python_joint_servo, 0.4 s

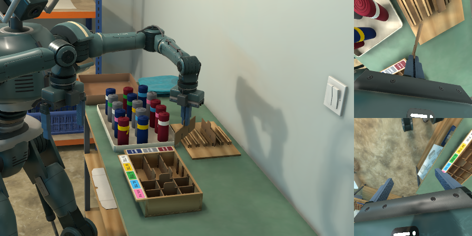R joints 111 42 -90 112 -70 97 -108, 389 -143 290, 0 0 -100, 0 100 0, 110. L joints 90 72 -92 103 88 -90 -49, 430 385 149, -1 4 -100, 99 16 0, 2. Torso joints 371. Base. Camera 1395 -1069 921, -52 75 -40, 81 59 6
right.servo_j([1.943, 0.726, -1.572, 1.959, -1.218, 1.690, -1.887])
right.gripper.move(0.110)
left.servo_j([1.575, 1.253, -1.607, 1.806, 1.533, -1.566, -0.861])
left.gripper.move(0.002)
torso.move(0.371)
base.move(0.000, 0.000, 0.000)

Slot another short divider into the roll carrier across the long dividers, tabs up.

right.servo_j([1.940, 0.728, -1.574, 1.963, -1.221, 1.687, -1.886])
left.servo_j([1.570, 1.068, -1.600, 1.838, 1.521, -1.569, -0.951])
left.gripper.move(0.000)
torso.move(0.373)
